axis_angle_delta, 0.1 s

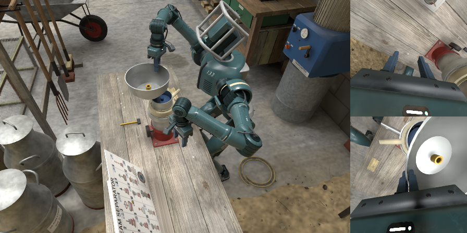R 395 13 1128, 9 12 -99, 62 77 15, 5. L 371 371 990, 1 0 -100, 34 -94 1, 52. Base. Camera 563 994 1854, -18 -65 -74, -97 25 1

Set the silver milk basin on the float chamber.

right position: -3.1 4.3 0.3; rotation: 0.22 -0.13 0.97 6.2; gripper: 0.0
left position: 0.0 0.0 0.0; gripper: 5.2
base: 0.0 0.0 0.0
